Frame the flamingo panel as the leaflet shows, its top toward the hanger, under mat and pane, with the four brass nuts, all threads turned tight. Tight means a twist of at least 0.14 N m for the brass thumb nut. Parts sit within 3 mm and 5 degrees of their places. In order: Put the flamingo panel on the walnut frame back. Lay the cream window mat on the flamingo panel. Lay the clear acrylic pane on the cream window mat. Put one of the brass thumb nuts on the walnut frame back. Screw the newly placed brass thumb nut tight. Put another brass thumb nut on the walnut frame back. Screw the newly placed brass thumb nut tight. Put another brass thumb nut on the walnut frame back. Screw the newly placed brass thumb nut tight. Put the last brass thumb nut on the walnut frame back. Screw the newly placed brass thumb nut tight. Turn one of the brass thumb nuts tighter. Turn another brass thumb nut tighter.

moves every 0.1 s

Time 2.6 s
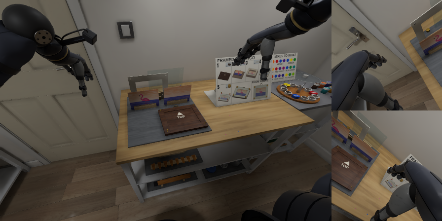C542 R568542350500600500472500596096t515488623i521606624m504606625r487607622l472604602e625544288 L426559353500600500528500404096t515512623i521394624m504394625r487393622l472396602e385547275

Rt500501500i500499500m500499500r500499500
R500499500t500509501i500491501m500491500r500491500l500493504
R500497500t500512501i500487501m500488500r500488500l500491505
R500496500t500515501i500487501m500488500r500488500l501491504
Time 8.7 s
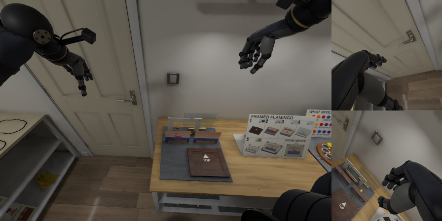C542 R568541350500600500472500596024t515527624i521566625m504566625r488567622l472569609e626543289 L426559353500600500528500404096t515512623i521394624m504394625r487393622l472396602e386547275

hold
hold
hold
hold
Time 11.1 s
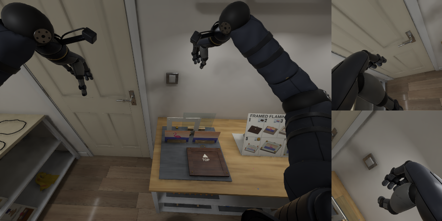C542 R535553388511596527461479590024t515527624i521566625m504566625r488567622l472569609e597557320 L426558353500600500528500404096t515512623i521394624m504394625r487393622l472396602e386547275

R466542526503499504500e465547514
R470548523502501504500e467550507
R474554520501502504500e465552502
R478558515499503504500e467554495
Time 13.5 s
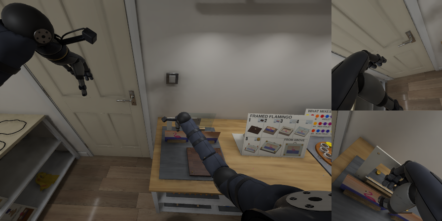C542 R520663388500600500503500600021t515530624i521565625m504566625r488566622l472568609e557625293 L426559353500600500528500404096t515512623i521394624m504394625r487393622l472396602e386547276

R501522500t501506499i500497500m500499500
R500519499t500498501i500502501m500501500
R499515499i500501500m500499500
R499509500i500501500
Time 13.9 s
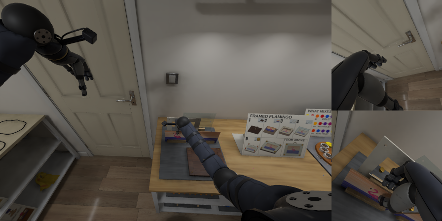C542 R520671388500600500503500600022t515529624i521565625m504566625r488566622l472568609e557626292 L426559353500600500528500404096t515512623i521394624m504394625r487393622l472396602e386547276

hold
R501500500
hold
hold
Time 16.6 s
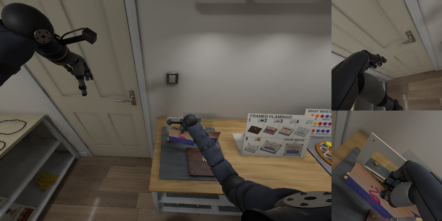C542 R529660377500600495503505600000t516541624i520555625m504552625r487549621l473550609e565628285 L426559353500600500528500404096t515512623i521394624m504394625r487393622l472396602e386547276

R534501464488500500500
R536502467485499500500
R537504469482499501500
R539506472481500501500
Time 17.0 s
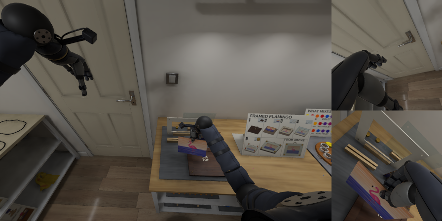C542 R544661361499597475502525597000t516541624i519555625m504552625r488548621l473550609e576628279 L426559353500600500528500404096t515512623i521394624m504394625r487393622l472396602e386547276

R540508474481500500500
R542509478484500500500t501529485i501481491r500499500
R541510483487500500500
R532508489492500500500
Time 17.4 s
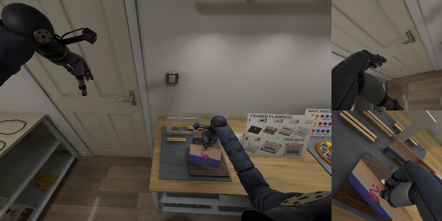C542 R561664351499588453502547588000t516542624i516555625m504552625r487548621l473550609e584626277 L426559353500600500528500404096t515512623i521394624m504394625r487393622l472396602e385547275

R521506494t500528486i503480491r501497499
R510503497499499500500
R503501499
Rt497528486i497482493
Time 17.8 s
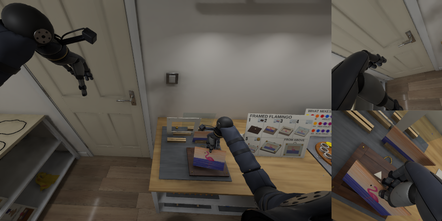C542 R567666349499587450501550587000t519541624i524555625m504552625r488548622l473550609e587625276 L426559353500600500528500404096t515512623i521394624m504394625r487393622l472396602e385547275

hold
hold
R500502499500497501500
R501504499501493502500t496528486i498482491m501494497r501496498
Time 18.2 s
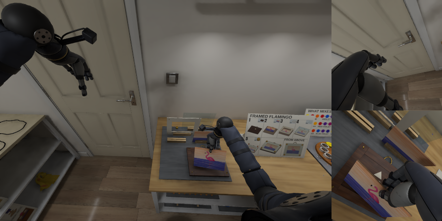C542 R567666349499587450500550587000t518541624i522555626m504551625r488548621l473550609e587625276 L426559353500600500528500404096t515512623i521394624m504394625r487393622l472396602e385547275

R501506499502490503500
R501506499502490503500
R502507498501492503500t496531485i492487494r501494497
R501508498501494503500
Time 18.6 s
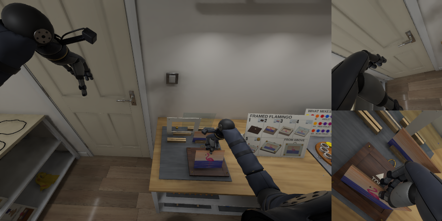C542 R568669349502588452486547587000t517539625i526553625m505552625r488550622l473550609e589624274 L426559353500600500528500404096t515512623i521394624m504394625r487393622l472396602e385547275

R501508499501496501500
R500507498i498482492
hold
R499502499
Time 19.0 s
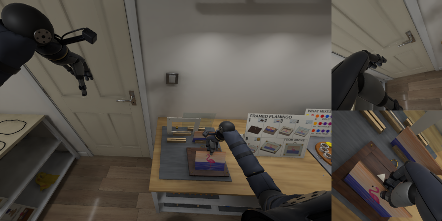C542 R568672348503588453482547587000t514541624i519555626m505552625r488548621l473550609e590625273 L426559353500600500528500404096t515512623i521394624m504394625r487393622l472396602e385547275

hold
hold
R501499497500501500500t500522490i501486494m500495497r500496498
R501497495501502500500t500508497i500495498m500498499r500499499
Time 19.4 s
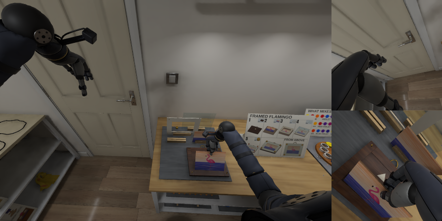C542 R568672348503588453483547587000t514541624i520555626m505552625r488548621l473550609e590625273 L426559353500600500528500404096t515512623i521394624m504394625r487393622l472396602e385547275

R499499499502506498500t500499500i499501500m500501500r500501500l500501500
R497502506503510497500t499498500i499502500m500502500r500502500l500502500
R497504510503512497500t500497500i499503500m500503500r500503500l500504500
R497506512503511497500t500497500i500504500m500504500r501504500l500505500
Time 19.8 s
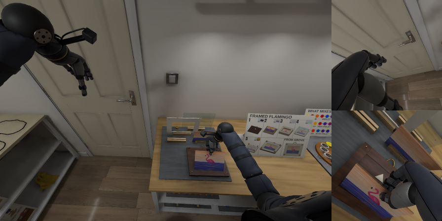C542 R567673350500590456495544590004t514537624i519557626m505555625r488552622l473552608e587626272 L426558353500600500528500404096t515512623i521394624m504394625r487393622l472396602e385547276

R498511514502507497500t500491500i500507500m500510500r499514500l499513500
R500515515i501506500r500514499l499509501
R501519514t500495500i502504500r500510499l500508501
R500521513r500502500l500505500
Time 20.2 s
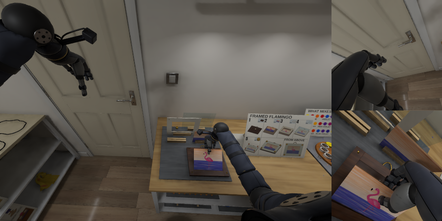C542 R567679356499590457502543590020t514529624i520564626m505564625r488566621l472563609e584626276 L426559353500600500528500404096t515512623i521394624m504394625r487393622l472396602e386547275

R500521511t501500500i501500500
R500521509l500502500
R500522507502500500500r500499500
R500520506503500500500
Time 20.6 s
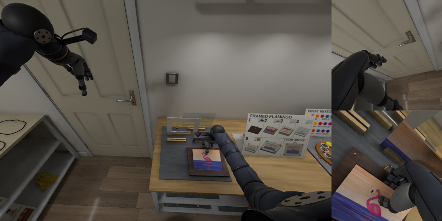C542 R567688360499591458502542591020t515529624i521564626m505565625r487566622l472567609e580626280 L426559353500600500528500404096t515512623i521394624m504394625r487393622l472396602e386547275

R500513506507500500500
R500506506511500500500r500499500
R501502504512501500500
R501501502511501500500
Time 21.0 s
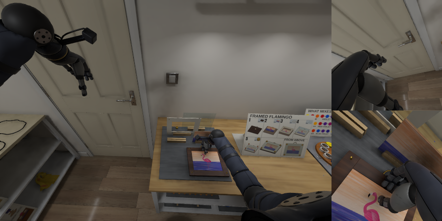C542 R567692363499595470502530595021t515529624i521564626m505565625r487565622l472567609e580628276 L426559353500600500528500404096t515512623i521394624m504394625r487393622l472396602e385547275

R500501499507500500500
R499501496
R500500494
R500500494
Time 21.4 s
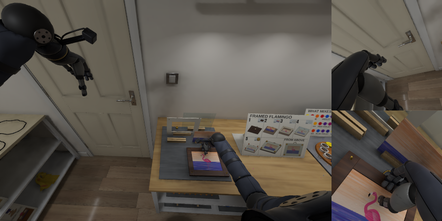C542 R567693362499597476502524597021t515529624i521564626m505565625r487565622l472567609e581629272 L426559353500600500528500404096t515512623i521394624m504394625r487393622l472396602e386547275

R500500494
R500499494
R500494495503500500500
R500489497506500499500
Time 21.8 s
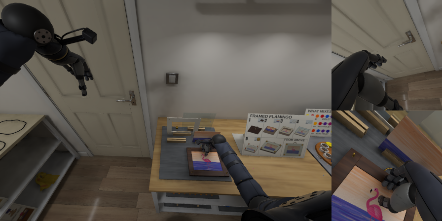C542 R567692360499598478502522597021t515529624i521564626m505565625r487565622l472567609e582630269 L426559353500600500528500404096t515512623i521394624m504394625r487393622l472396602e385547275

R500485496507500499500
R499483496508500500500
R500485497507500500500
R500490498505500500500
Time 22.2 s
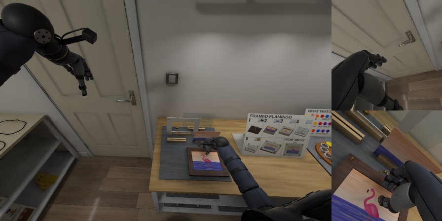C542 R567685359500599489502511599021t515529624i521564626m505565625r487565622l472567609e584630262 L426559353500600500528500404096t515512623i521394624m504394625r487393622l472396602e386547276

R500495499503500500500
hold
hold
hold
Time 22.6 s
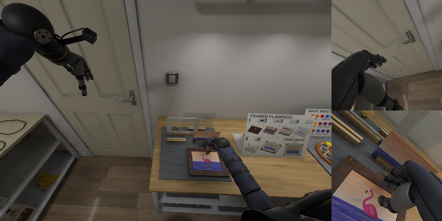C542 R567684359500600491503509600021t515529624i521564626m505565625r487565622l472567609e584630261 L426559353500600500528500404096t515512623i521394624m504394625r487393622l472396602e386547275

R498491502
R495480506501500500500
R492468511502500500500
R488460515502500500500
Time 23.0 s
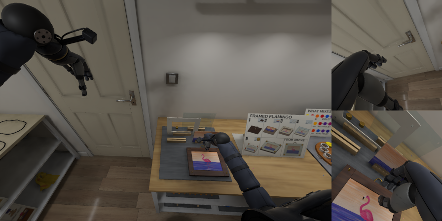C542 R564674362500600493503507600021t515529624i521564626m505565625r487565622l472567609e584630263 L426559353500600500528500404096t515512623i521394624m504394625r487393622l472396602e385547276

R485455519502500500500
R482454523503500500500
R480456526503500500500
R477459529503500500500
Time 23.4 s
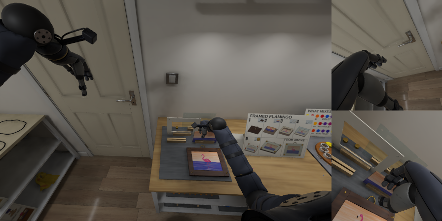C542 R556655373500600498503502600021t515529624i521564626m505565625r487565622l472567609e581628274 L426559353500600500528500404096t515512623i521394624m504394625r487393622l472396602e385547276

R474464533503500500500
R471470536503500500500
R469478539504500500500
R468485541504500500500
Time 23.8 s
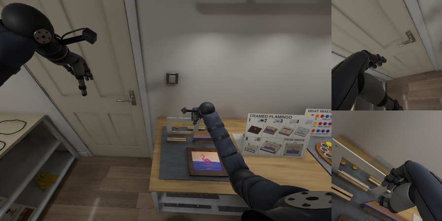C542 R543643389500600503503497600020t515529624i521564626m505565625r487565622l472567609e571624291 L426559353500600500528500404096t515512623i521394624m504394625r487393622l472396602e386547275

R469492540504500500500
R473497535504500500500
R480501526
R487502516
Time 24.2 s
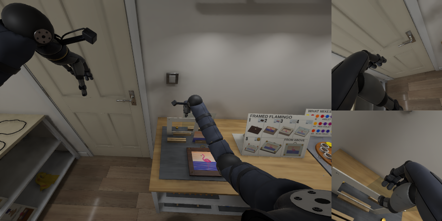C542 R533642403500600506503494600020t515529624i521564626m505565625r487565622l472567609e561618303 L426559353500600500528500404096t515512623i521394624m504394625r487393622l472396602e386547275

R494501507
R498501502501500500500
hold
hold
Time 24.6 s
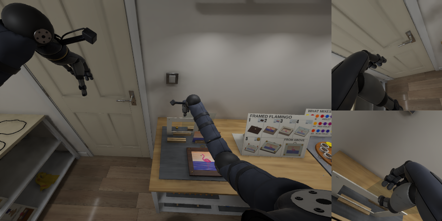C542 R532642404500600507503493600020t515529624i521564626m505565625r487565622l472567609e559617304 L426559353500600500528500404096t515512623i521394624m504394625r487393622l472396602e385547276

R501507499
R501514499
R501520499
R501522499
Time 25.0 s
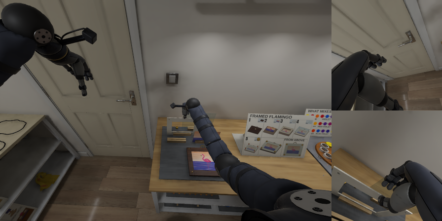C542 R532649404500600507503493600020t515529624i521564626m505565625r487565622l472567609e559618303 L426559353500600500528500404096t515512623i521394624m504394625r487393622l472396602e386547275

R500521499
R500517500
R500514500
R500512500
